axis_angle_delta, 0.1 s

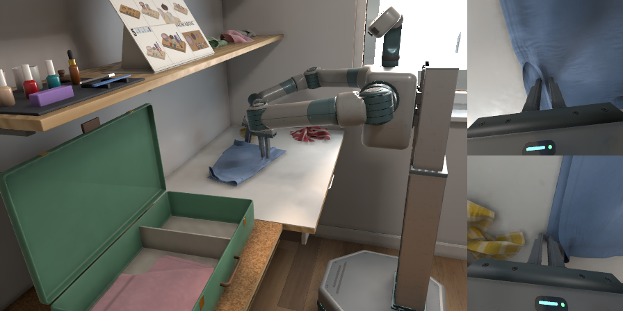R 798 -302 18, 28 -10 -96, 17 98 -5, 12. L 618 -123 21, -1 -13 -99, 99 -14 1, 20. Base. Camera -26 1497 738, 42 -82 -38, -90 -43 -7

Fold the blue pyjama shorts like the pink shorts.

right position: 0.0 -0.1 -0.3; rotation: -0.97 0.25 -0.02 0.2; gripper: 1.2
left position: 0.0 0.0 0.0; rotation: -0.73 0.61 -0.30 0.1; gripper: 1.7
base: 0.0 0.0 0.0
